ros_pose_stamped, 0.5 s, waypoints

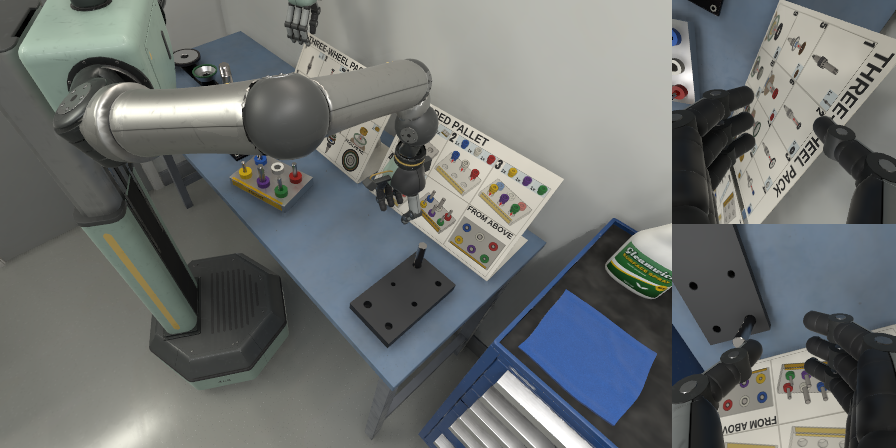R 582 -276 996, -1 0 -100, -29 96 1, 37, tips 0 -28 145, 23 25 146, 0 27 146, -23 25 146. L 475 310 1125, -1 -1 -100, 63 78 -1, 50, tips 0 34 145, 23 -33 146, 0 -33 146, -23 -33 147. Base. Camera 328 -810 1667, 13 61 -78, 98 -20 0
right_pose: {position: {x: 0.5822, y: -0.2755, z: 0.9959}, orientation: {x: 0.149, y: -0.989, z: -0.003, w: 0.006}}
right_gripper: {position: 0.0367}
right_thumb: {thumb_x: 0.0000, thumb_y: -0.0278, thumb_z: 0.1451}
right_index: {index_x: 0.0230, index_y: 0.0247, index_z: 0.1464}
right_middle: {middle_x: 0.0000, middle_y: 0.0266, middle_z: 0.1463}
right_ring: {ring_x: -0.0230, ring_y: 0.0246, ring_z: 0.1464}
left_pose: {position: {x: 0.4750, y: 0.3104, z: 1.1255}, orientation: {x: -0.335, y: -0.942, z: 0.004, w: 0.002}}
left_gripper: {position: 0.0500}
left_thumb: {thumb_x: 0.0000, thumb_y: 0.0344, thumb_z: 0.1448}
left_index: {index_x: 0.0230, index_y: -0.0329, index_z: 0.1464}
left_middle: {middle_x: 0.0000, middle_y: -0.0333, middle_z: 0.1462}
left_ring: {ring_x: -0.0230, ring_y: -0.0326, ring_z: 0.1465}
base: {forward: 0.0000, left: 0.0000, turn_left: 0.000}

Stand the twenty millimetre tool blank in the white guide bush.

right_pose: {position: {x: 0.6363, y: -0.3308, z: 0.9434}, orientation: {x: 0.082, y: -0.997, z: 0.002, w: 0.003}}
right_gripper: {position: 0.0366}
right_thumb: {thumb_x: 0.0000, thumb_y: -0.0277, thumb_z: 0.1452}
right_index: {index_x: 0.0230, index_y: 0.0252, index_z: 0.1462}
right_middle: {middle_x: 0.0000, middle_y: 0.0270, middle_z: 0.1462}
right_ring: {ring_x: -0.0230, ring_y: 0.0251, ring_z: 0.1461}
left_pose: {position: {x: 0.4749, y: 0.3105, z: 1.1256}, orientation: {x: -0.335, y: -0.942, z: 0.005, w: 0.003}}
left_gripper: {position: 0.0494}
left_thumb: {thumb_x: 0.0000, thumb_y: 0.0341, thumb_z: 0.1448}
left_index: {index_x: 0.0230, index_y: -0.0321, index_z: 0.1461}
left_middle: {middle_x: 0.0000, middle_y: -0.0335, middle_z: 0.1461}
left_ring: {ring_x: -0.0230, ring_y: -0.0323, ring_z: 0.1465}
base: {forward: -0.0002, left: -0.0001, turn_left: 0.000}
